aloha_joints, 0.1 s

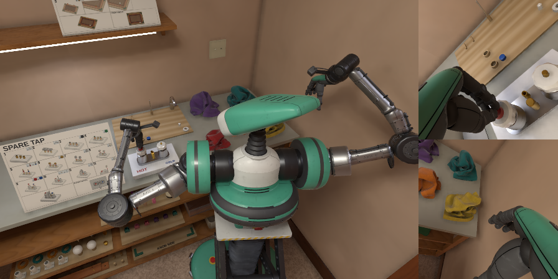R joints 47 117 21 122 124 -92 38, 300 -282 387, 0 0 -100, 100 0 0, 96, tips 15 -12 123, 21 106 124, 4 106 125, -13 107 122, -28 104 102. L joints 114 126 -84 133 82 -75 19, 324 483 141, -2 3 -100, -97 -24 1, 0, tips 15 -42 124, 24 -51 126, 6 -53 125, -10 -40 65, -21 -39 59. Torso joints 210. Base. Camera -545 193 920, 75 -4 -66, -5 -100 0
[1.993, 2.208, -1.473, 2.315, 1.424, -1.311, 0.339, 0.00, 0.015, -0.042, 0.124, 0.024, -0.051, 0.126, 0.006, -0.053, 0.125, -0.010, -0.040, 0.065, -0.021, -0.039, 0.059, 0.815, 2.039, 0.368, 2.128, 2.158, -1.608, 0.655, 1.00, 0.015, -0.012, 0.123, 0.021, 0.106, 0.124, 0.004, 0.106, 0.125, -0.013, 0.107, 0.122, -0.028, 0.104, 0.102, 0.210, 0.000, 0.000, 0.000]

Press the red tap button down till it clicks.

[1.984, 2.217, -1.495, 2.319, 1.411, -1.289, 0.339, 0.00, 0.015, -0.049, 0.122, 0.023, -0.047, 0.124, 0.006, -0.049, 0.123, -0.010, -0.040, 0.063, -0.021, -0.039, 0.057, 0.808, 2.045, 0.372, 2.127, 2.160, -1.604, 0.655, 1.00, 0.015, -0.012, 0.123, 0.021, 0.106, 0.124, 0.004, 0.106, 0.125, -0.013, 0.107, 0.122, -0.028, 0.104, 0.102, 0.210, 0.000, 0.000, 0.001]
